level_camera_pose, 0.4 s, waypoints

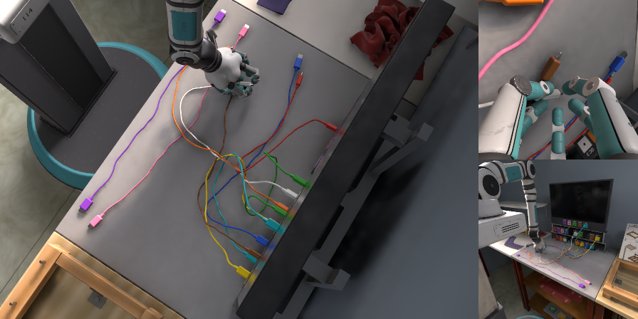R 24 1248 493, 54 84 -1, 67 -44 -60, 30, tips 0 -23 146, 22 -7 147, 13 18 147, -13 18 147, -22 -7 147. Base. Camera 1274, 1 98 22, 100 -1 0
R506812373554584499567456440030t500500500i500500500m500500500r500500500l500500500 B500500500

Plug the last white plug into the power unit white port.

R506812373555583499566456439020t500499500i493503500m496494500r506492500l502501500
